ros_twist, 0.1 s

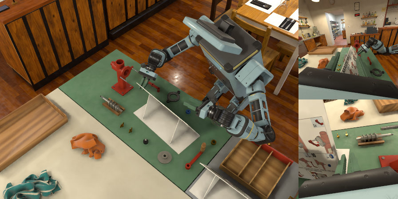R 613 -123 148, 67 38 -64, 50 -87 0, 14. L 526 261 368, 44 -89 -8, -86 -40 -31, 50. Base. Camera 1143 1004 1501, -30 -57 -76, -89 46 0

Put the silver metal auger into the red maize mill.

right_twist: {linear: {x: -0.018, y: 0.092, z: -0.008}, angular: {x: 0.00, y: 0.00, z: 0.00}}
right_gripper: {position: 0.014}
left_twist: {linear: {x: 0.000, y: 0.000, z: 0.000}, angular: {x: 0.00, y: 0.00, z: 0.00}}
left_gripper: {position: 0.050}
cmd_vel: {linear: {x: 0.000, y: 0.000}, angular: {z: 0.00}}
